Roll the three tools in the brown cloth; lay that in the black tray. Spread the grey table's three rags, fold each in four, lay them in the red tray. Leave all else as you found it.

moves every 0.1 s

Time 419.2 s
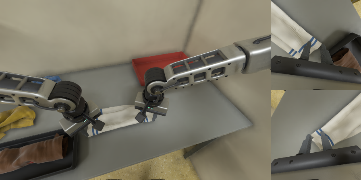C549 R514612308500600501403500525029e581529303 L457612294499600500429500430029e391530283 E500549

R498500500500483500500 L503499501500516500500
R498500499500484500500 L503499501500516500500
R497499500500485500500 L503500500500516500500
R497499500500485500503 L503500500500515500503
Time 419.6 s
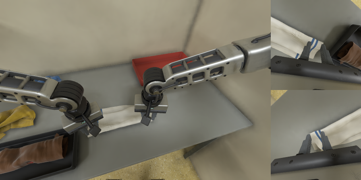C549 R513612308500600501400500501029e580529303 L458612294499600500414499449029e392530284 E500549

R498499500500486500500 L502499501500514500500
R499500500500487500500 L502499501500513500500
R498500500500488500500 L502500501500511500500
R498500500500490500500e497496501 L502500501500510500500
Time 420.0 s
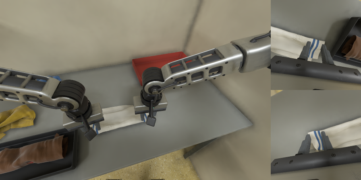C549 R512611307500600501402500483032e579528303 L459611294499600500406499465032e393529285 E500549

R499499500500491500500 L502500500500509500500
R499499500500493499503 L501499500500508500503
R500500500500496499500
R500500500 L500500500
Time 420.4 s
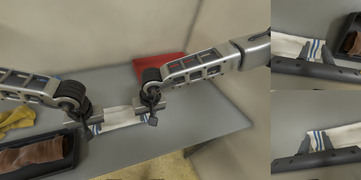C549 R512612307501600501403501474035e578527304 L459611294499600500404499474035e394529286 E500549

hold
hold
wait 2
R500506501 L499506501
R500512502 L499512501
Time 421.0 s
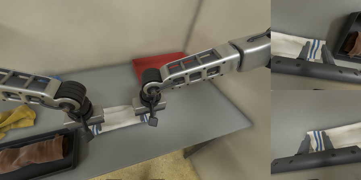C549 R512613308501600501403501474035e577528304 L459613295499600500404499473035e394529286 E500549

R500517504 L498517501
R500519504 L498519501
R500518504 L498518501
R499515503 L498515500
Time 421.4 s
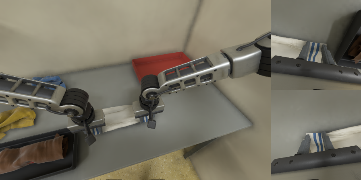C549 R512621309501600500403501474035e576533304 L458621295499600500404499473035e394533287 E500549

R500509502500500500497 L499508500500500500497e503502502
R500504500500500500509 L499503500500500500496
hold
hold
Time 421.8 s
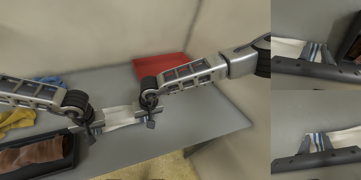C549 R512621310501600501403501474034e575533305 L458621295499600501404500474031e395534287 E500549

L499503500499500500503
hold
hold
hold
R500504499499499501497 L501503500499500500497
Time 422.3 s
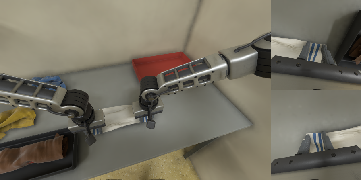C549 R512621310501600501403501474034e575533305 L458621295499600500404500474034e395533287 E500549

R499504499499499501492 L502503500499500500492
R498504499 L502503501
R497504498499501500495 L502503501500500500495
R497504498 L502503501
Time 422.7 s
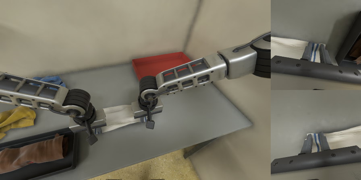C549 R511621310501600501403501474022e575533305 L459621296499600500404499474023e396534288 E500549

R497503498499500501495 L503503500500500499493
R497503498 L503503500
R497504498499500501494 L503503500499500500495
R497503498499500500500 L503503500499500500500
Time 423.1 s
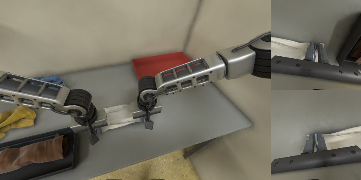C549 R510621310500600501403501474013e574534305 L460621296499600500404499473013e396534289 E500549

R497503498499499500496 L503503501499500500495
R497503498 L503503501
R498503499499500500500 L503503501500500499500
R497503499 L503503501
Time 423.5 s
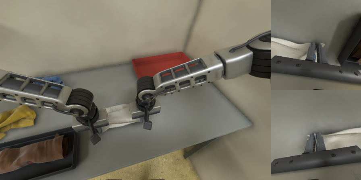C549 R509621309501600501404501474009e573534305 L461621296499600500404499473008e397534289 E500549

L503503500
R498503499
hold
L500502500
R500503499
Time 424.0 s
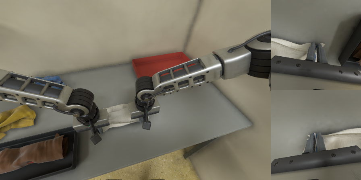C549 R508621309501600501403501474009e572534305 L462621296500600500404500473008e398534290 E500549

L500503500499500500495
hold
R500503499499500501495
hold
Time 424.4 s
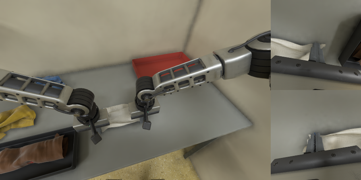C549 R508621309500600501403500474003e572534305 L462621296499600500404499474000e398534290 E500549

hold
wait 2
R501499498 L500499499
R501495496 L500495497
R501491496 L501491496
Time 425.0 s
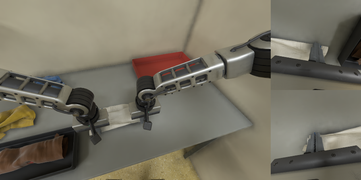C549 R508620308500600500404500474003e573533305 L462620295499600500404499473000e398534289 E500549

R501488495 L502488495
R501489495 L501488496
R501491497 L501491497
R501495498 L501495498
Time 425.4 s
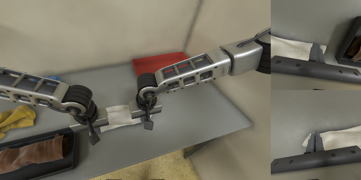C549 R509615306500600500403500474003e575531305 L463615293500600500404499473000e397532289 E500549

hold
hold
hold
L499500503500500500524
L499500506500500500540
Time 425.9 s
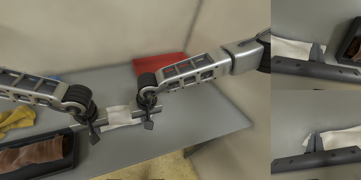C549 R509615306500600500403500474003e575531305 L462615294499600499404499473012e397531289 E500549

L499499507500500500536
L499499506
L499500504
hold
